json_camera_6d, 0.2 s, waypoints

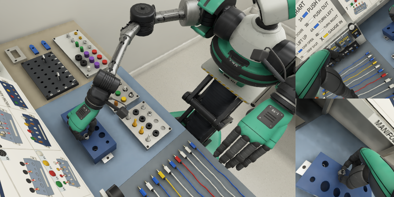R -212 125 694, -13 59 80, -73 49 -48, 4, tips 15 33 124, 16 60 126, 7 44 66, -10 42 58, -22 41 53. L 209 103 497, -13 58 80, 74 -48 47, 96, tips 15 12 123, 21 -106 124, 4 -106 125, -13 -107 122, -28 -104 102. Base. Camera 727, 13 -58 -80
{"right": {"position": [-0.212, 0.125, 0.694], "rotation": [0.668, 0.647, -0.368, -0.733, 0.486, -0.476], "gripper": 0.004, "thumb": [0.015, 0.033, 0.124], "index": [0.016, 0.060, 0.126], "middle": [0.007, 0.044, 0.066], "ring": [-0.010, 0.042, 0.058], "little": [-0.022, 0.041, 0.053]}, "left": {"position": [0.209, 0.103, 0.497], "rotation": [-0.662, -0.654, 0.366, 0.738, -0.482, 0.472], "gripper": 0.096, "thumb": [0.015, 0.012, 0.123], "index": [0.021, -0.106, 0.124], "middle": [0.004, -0.106, 0.125], "ring": [-0.013, -0.107, 0.122], "little": [-0.028, -0.104, 0.102]}, "base": [0.000, 0.000, 0.000]}

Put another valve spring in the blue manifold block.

{"right": {"position": [-0.212, 0.126, 0.696], "rotation": [0.668, 0.647, -0.368, -0.733, 0.486, -0.476], "gripper": 0.000, "thumb": [0.016, 0.040, 0.122], "index": [0.017, 0.054, 0.124], "middle": [0.007, 0.044, 0.067], "ring": [-0.010, 0.041, 0.059], "little": [-0.021, 0.040, 0.054]}, "left": {"position": [0.209, 0.103, 0.497], "rotation": [-0.662, -0.654, 0.366, 0.738, -0.482, 0.472], "gripper": 0.096, "thumb": [0.015, 0.012, 0.123], "index": [0.021, -0.106, 0.124], "middle": [0.004, -0.106, 0.125], "ring": [-0.013, -0.107, 0.122], "little": [-0.028, -0.104, 0.102]}, "base": [0.000, 0.000, 0.000]}
